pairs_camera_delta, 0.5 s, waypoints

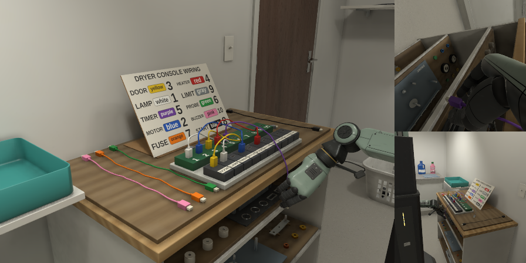R 283 211 1006, -35 57 74, -68 39 -62, 15, tips 20 32 149, 21 80 150, 8 52 89, -13 48 80. Base. Camera 1267, 0 -95 -32

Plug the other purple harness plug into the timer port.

position x=+0 y=+0 z=+0 grip=-12 thumb thumb_x=+0 thumb_y=+9 thumb_z=+0 index index_x=+0 index_y=-7 index_z=+0 middle middle_x=+0 middle_y=+0 middle_z=+0 ring ring_x=+0 ring_y=+0 ring_z=-1
